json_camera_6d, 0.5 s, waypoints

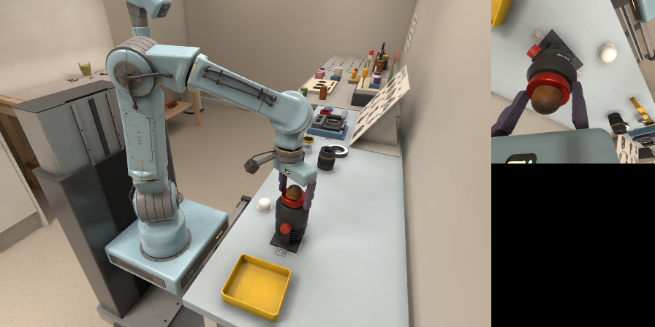R 96 60 670, 0 85 53, -58 -43 69, 72. Camera 538, 0 -85 -53
{"arm": {"position": [0.096, 0.060, 0.670], "rotation": [-0.812, 0.308, -0.496, -0.584, -0.430, 0.689], "gripper": 0.072}}

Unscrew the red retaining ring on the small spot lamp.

{"arm": {"position": [0.125, 0.056, 0.674], "rotation": [-0.962, -0.144, 0.231, 0.272, -0.509, 0.817], "gripper": 0.072}}
